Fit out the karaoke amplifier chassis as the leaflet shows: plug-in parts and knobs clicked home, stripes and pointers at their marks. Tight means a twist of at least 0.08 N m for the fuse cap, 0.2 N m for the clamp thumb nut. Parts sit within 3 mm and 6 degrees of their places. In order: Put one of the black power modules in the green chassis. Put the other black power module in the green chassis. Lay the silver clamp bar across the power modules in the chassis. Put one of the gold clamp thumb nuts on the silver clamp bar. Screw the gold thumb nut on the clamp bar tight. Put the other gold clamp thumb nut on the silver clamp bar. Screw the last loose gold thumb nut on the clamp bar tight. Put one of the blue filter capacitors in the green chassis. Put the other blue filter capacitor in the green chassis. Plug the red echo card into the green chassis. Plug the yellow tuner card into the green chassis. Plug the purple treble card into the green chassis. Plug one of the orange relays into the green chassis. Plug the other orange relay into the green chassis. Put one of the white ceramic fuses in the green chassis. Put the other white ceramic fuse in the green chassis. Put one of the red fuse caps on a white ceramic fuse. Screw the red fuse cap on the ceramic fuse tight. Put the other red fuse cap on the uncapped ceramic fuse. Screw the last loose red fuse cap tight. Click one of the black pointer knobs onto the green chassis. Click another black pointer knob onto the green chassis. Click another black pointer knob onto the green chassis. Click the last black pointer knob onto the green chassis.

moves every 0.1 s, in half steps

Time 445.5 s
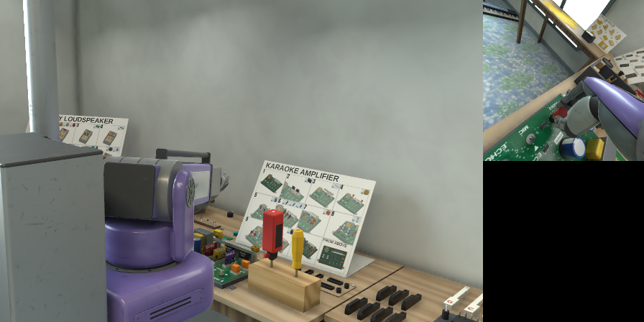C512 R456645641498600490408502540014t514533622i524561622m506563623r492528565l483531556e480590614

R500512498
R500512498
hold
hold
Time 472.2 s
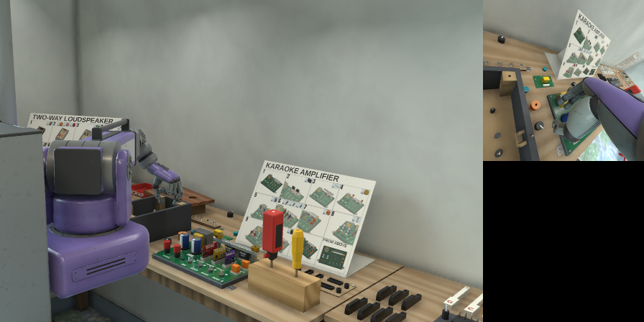C512 R442625684500600500600500495030t515525622i524570623m506570623r492532579l482532570e417573654

B506572499
B506573499
B507575499
B507576499
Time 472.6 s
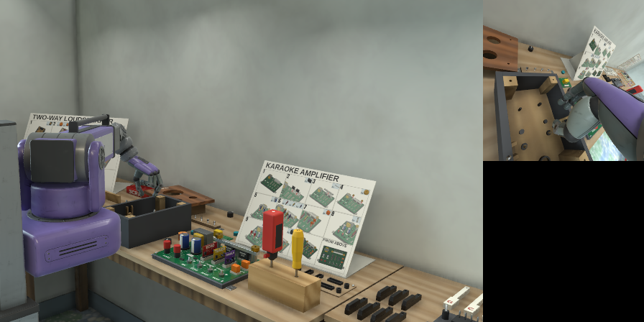C512 R425625705500600500600500495030t515525622i524570623m506570623r492532579l482532570e397573677

B507576500
B506576500
B506575499
B507572499
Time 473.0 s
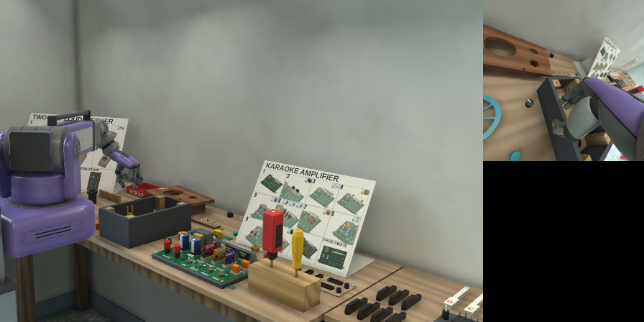C512 R401625732500600499600500495030t515525622i524570623m506570623r492532579l482532570e377573701

B507570499
B506569499
B505565499
B505561500
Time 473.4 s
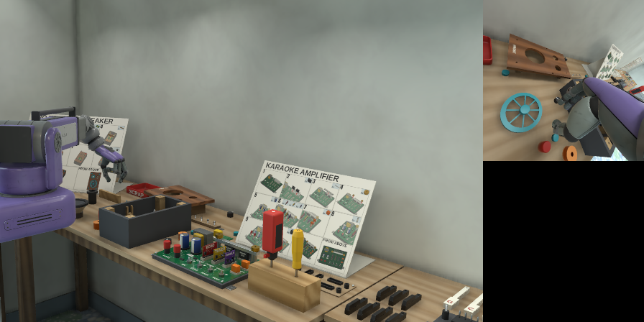C512 R383625753500600499600500495030t515525622i524570623m506570623r492532579l482532570e358573723

B505557500
B505553499
B504548499
B504543500
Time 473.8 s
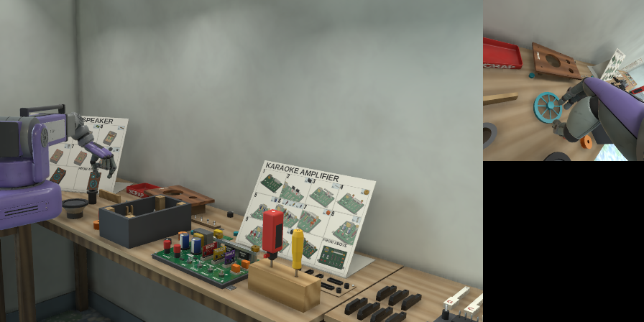C512 R369625769500600499600500495030t515525622i524570623m506570623r492532579l482532570e343573740

B503538500
B503532500
B502525500
B502519500
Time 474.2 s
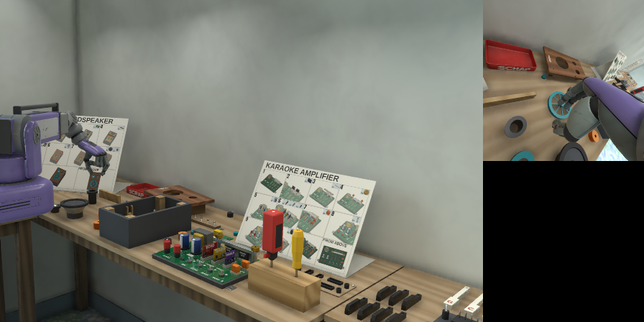C512 R361625779500600499600500495030t515525622i524570623m506570623r492532579l482532570e334573751

B501513500
B501507500
hold
hold
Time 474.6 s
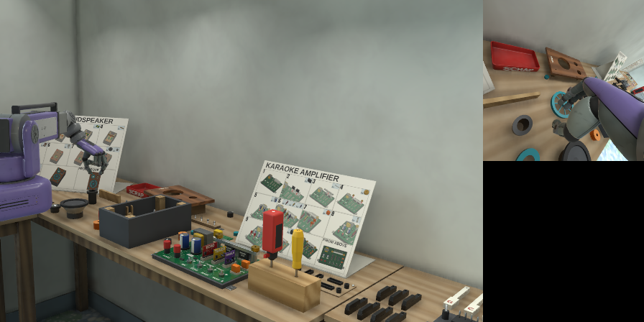C512 R359625781500600500600500495030t515525622i524570623m506570623r492532579l482532570e332573753

hold
hold
R523496483500492500500t500498500i500503500m500503500
R549494466500484500500
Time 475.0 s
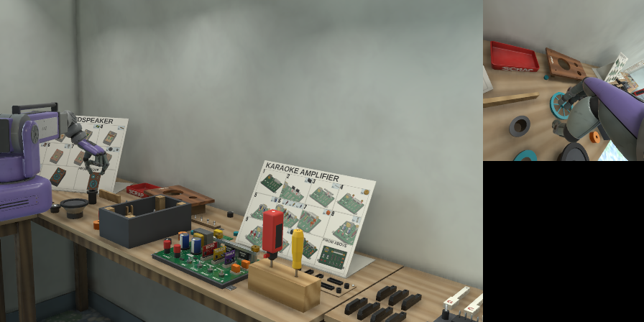C512 R360625780500600499600500496031t515524622i524571623m506571623r492532579l482532570e333573752

R580494453500476500500i500502500
R598496453500470500500
R609498466500468500500
R617498480502468500500
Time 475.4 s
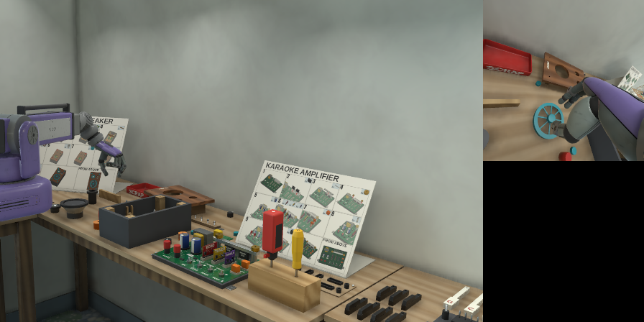C512 R381625771499600499598501518035t515523622i524573623m506573623r492532579l482532570e349572739

R617498482502468498500
R617498474502470498500
R611498462502472498500
R612498454502472498500
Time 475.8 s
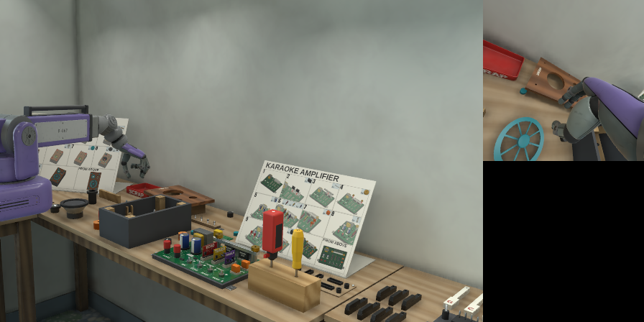C512 R402625767499600499593501536035t515523622i524573623m506573623r492532579l482532570e369572730

R606498446500474498500
R604498438500474498500
R600498434502474500500
R599498431502476500500
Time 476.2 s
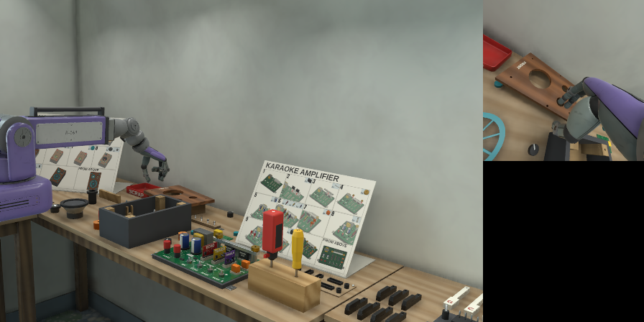C512 R422625755499600499585501553035t515523622i524573623m506573623r492532579l482532570e387572716

R597498427500476498500
R593498423500476498500
R589498419500474498500
R587500417500474498500
